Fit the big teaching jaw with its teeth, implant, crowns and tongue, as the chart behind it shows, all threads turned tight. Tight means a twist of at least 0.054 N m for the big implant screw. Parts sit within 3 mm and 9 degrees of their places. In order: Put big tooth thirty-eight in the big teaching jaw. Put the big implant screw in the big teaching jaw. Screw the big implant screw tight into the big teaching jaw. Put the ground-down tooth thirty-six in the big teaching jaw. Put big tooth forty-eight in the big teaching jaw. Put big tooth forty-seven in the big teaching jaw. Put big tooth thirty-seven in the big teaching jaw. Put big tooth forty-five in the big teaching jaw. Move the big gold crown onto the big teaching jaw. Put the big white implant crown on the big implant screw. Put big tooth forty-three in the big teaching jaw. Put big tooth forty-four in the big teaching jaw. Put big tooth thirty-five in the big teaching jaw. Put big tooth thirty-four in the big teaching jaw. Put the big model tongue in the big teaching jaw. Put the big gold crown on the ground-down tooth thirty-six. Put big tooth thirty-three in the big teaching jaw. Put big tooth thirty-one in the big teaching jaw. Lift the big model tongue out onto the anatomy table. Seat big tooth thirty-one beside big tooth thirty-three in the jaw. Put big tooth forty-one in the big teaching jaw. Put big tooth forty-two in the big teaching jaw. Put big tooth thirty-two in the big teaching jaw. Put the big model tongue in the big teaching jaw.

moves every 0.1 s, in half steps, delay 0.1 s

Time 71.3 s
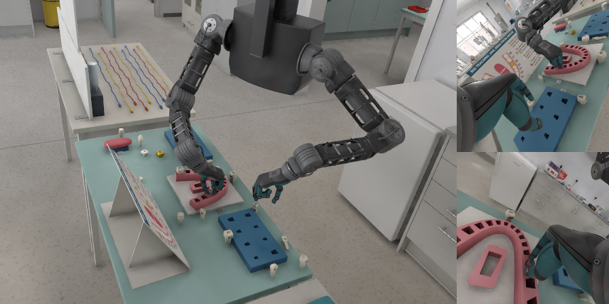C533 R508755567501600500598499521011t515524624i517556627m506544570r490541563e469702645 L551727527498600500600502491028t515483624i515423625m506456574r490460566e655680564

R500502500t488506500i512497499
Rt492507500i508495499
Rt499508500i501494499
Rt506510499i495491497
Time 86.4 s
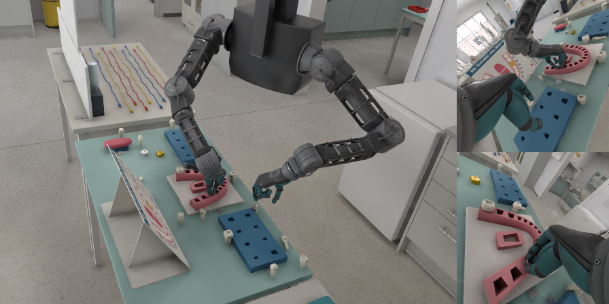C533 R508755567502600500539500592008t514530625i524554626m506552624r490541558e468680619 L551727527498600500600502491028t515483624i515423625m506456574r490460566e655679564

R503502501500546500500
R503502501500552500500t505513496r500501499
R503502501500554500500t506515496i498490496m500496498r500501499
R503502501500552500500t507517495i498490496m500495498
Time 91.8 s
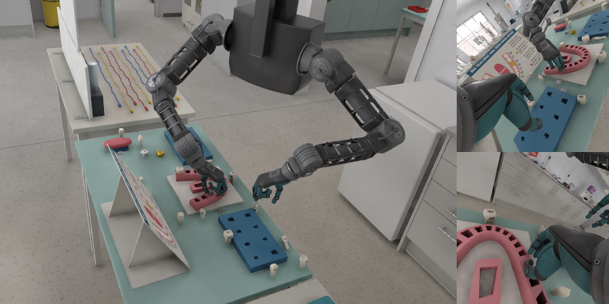C533 R509754566502600499599498485029t515524624i524568626m506568625r490540565e449689646 L551727527498600500600502491028t515483624i515423625m506456574r490460566e655679564

R499464503
R500462500
R500472500
R500482500
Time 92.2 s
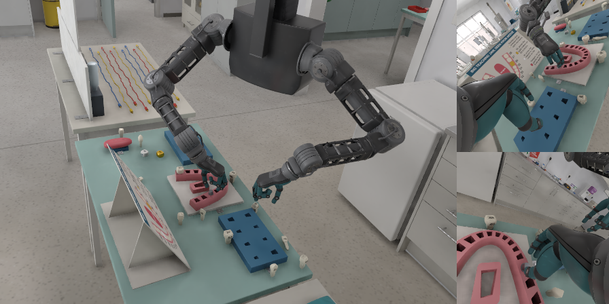C533 R508748566501600500599499486028t515525624i524568626m506568625r490540566e446687647 L551727527498600500600502491028t515483624i515423625m506456574r490460566e655679564

hold
hold
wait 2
Rt500497501i500506501m500497498
Rt500485502i498518502m499484486
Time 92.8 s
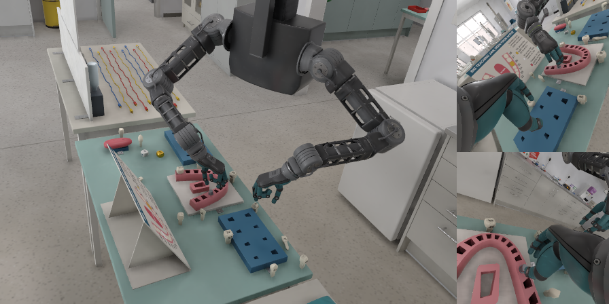C533 R508746566501600500599499486028t515525624i524568626m506568625r490540566e446686646 L551727527498600500600502491028t515483624i515423625m506456574r490460566e655679564

Rt500474501i495527501m499478470
Rt500469498i494527498m500481459
Rt500477497i494519496m501492466
Rm501497484
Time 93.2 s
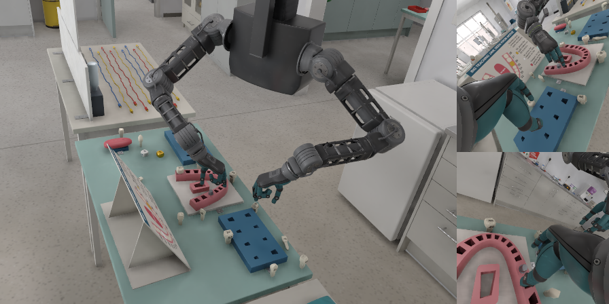C533 R508746566501600500599499486055t515500626i519596627m505545594r490540566e446686646 L551727527498600500600502491028t515483624i515423625m506456574r490460566e655679564

Rm500499494
Rm500500497
R500498500m500501497 Lt500498500
R498490501 L499506507500506500500t501494500i501505500m500500499r500500499
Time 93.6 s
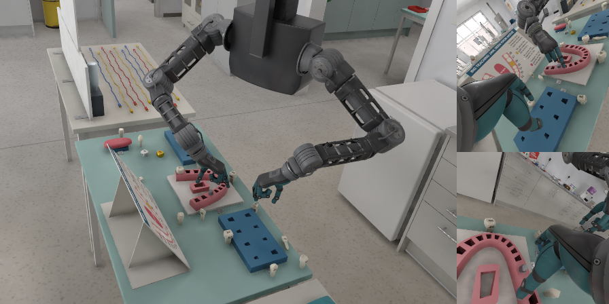C533 R508746566501600500599499486071t515488623i516605624m506543576r490540566e446686646 L551727527498600500600502491028t515483624i515423625m506456574r490460566e655679564

R495478503500502500500t500505501i499495501 L496514520500514500500t500499500i500500501m500500499r500500501
R478462513500508500500t500511501i499489501 L493526539500526500500i500501500m501500500r500500501
R458452528500516500500t500514501i499487501 L489538557500540500500m500500501
R429450545500526500500t500513500i500487500 L485550573502552499500
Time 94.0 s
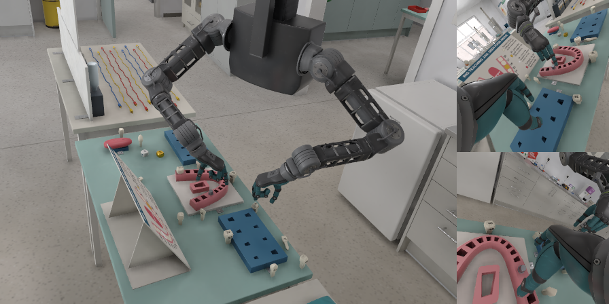C533 R505740568501600500598499482059t515496624i515596625m506544575r490540566e441683651 L550731532498600500597502477026t515481624i515425625m507456574r490460567e653681565

R408452558500534500500t500512500i500488500 L482554581502556499500
R395456567502538499500t500513500i500488500 L483552578500554500500
R392458570502540499500t500504500i500498500 L488546569499548498500
R390460571500542500500t501508500i501493500m500500498r500500499 L492532547499534498500r500500499
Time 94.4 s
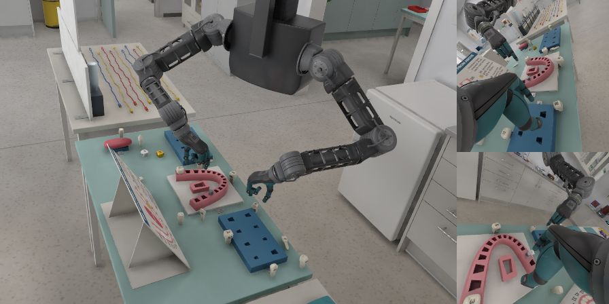C533 R488731579501600499592499461038t515510624i515582625m506544575r490540566e432678668 L547741547498600500583502445026t515482624i515425625m506456575r490460567e648686565

R388460570500542500500t500503500i500496500m500500499r500500501 L496518527502520499500
R388458570500542500500 L499508512
R388458570500542500500t500501500i500497500m500500501r500500501 L500502504500502500500
R388460572502540499500t501508499i501490499m500500499r500500498 L500500500
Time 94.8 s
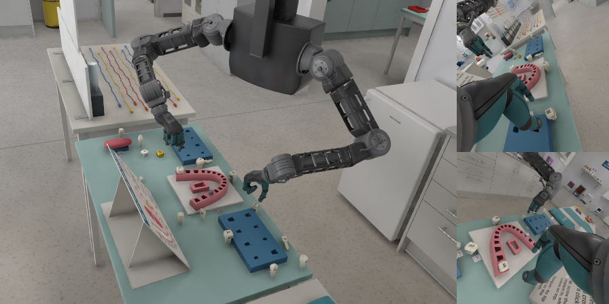C533 R462721595500600499573499432030t515515624i515577625m506544573r490540566e425660700 L546745554499600501572501431026t515482624i515425625m506456575r490460566e645689565

R389460569502540499500t500502500i500497500m500500501r500500499
R399462562500538500500t500499500i500503500
R413466555500532500500m500500501r500500501
R438476540500524500500
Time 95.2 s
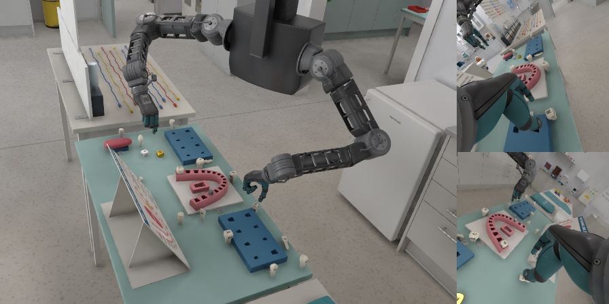C533 R439712609500600499551499414026t515518624i515575625m506543574r490540565e428643718 L546745554499600500572501431026t515482624i515425625m506456575r490460566e645689565

R459486525500514500500
R481494512500506500500
hold
hold
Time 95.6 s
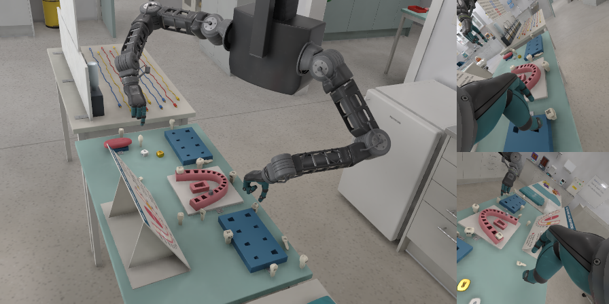C533 R432710614501600499543499410029t515517624i515577625m506544574r490540566e430639721 L546745554499600500572501431026t515482624i515425625m506456575r490460566e645689565

hold
L504508504
L509518509t500496500i500504500
R498500501 L513532512m500500499
L511542512i500503500
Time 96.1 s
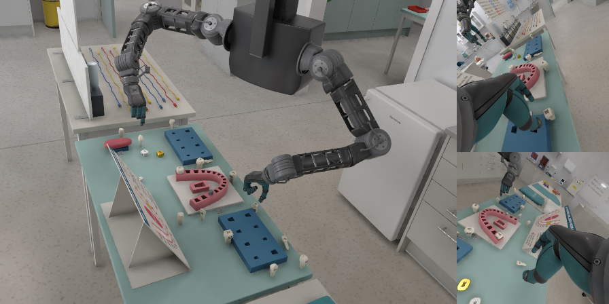C533 R432710614501600499543499410029t515517624i515577625m506544574r490540566e430639721 L547748555499600501572501431023t515480624i515427625m506456575r490460566e646689566

L507544510t500497500i500503500
R500500500 L503540505t500501500i500499500m500500501
L500528500t500496499i500504499m500499500
L500518500499500498500t500501500i499500500m500500501
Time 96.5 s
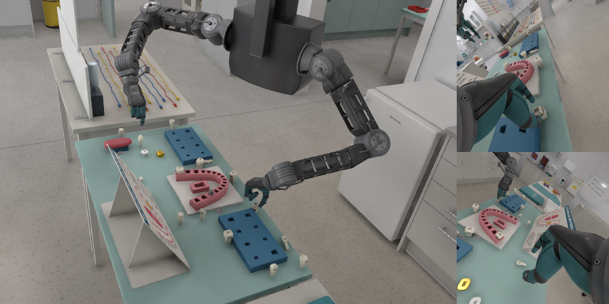C533 R432710614501600499543499410029t515517624i515577625m506544574r490540566e430639721 L548757556499600501572501431020t515478624i515429625m506457574r490460566e646691568

L500510500
Li500498501
hold
Lt500495500i500505500
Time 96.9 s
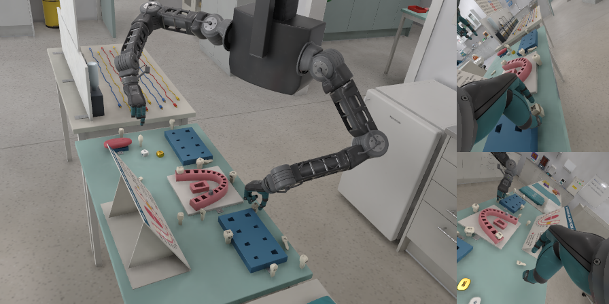C533 R432710614501600499543499410029t515517624i515577625m506544574r490540566e430639721 L548758556500600500572500431021t515478624i515428626m506457575r490460566e645692568

hold
Lt500495500i500506500
Lt500496500i500506500
Lt500496500i500506500
